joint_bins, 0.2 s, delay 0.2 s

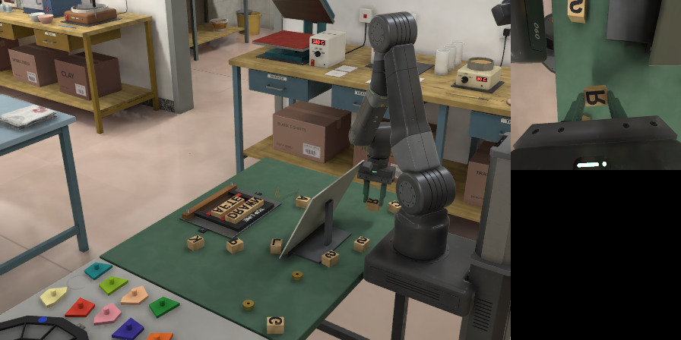R joints 30 34 120 9 31 -137, 290 -185 78, -1 10 -99, 99 15 0, 41. Torso joints 533. Base. Camera -433 1418 1024, 54 -72 -43, -81 -59 -2

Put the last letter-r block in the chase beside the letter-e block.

112 139 103 125 143 151 69 128 128 128 128
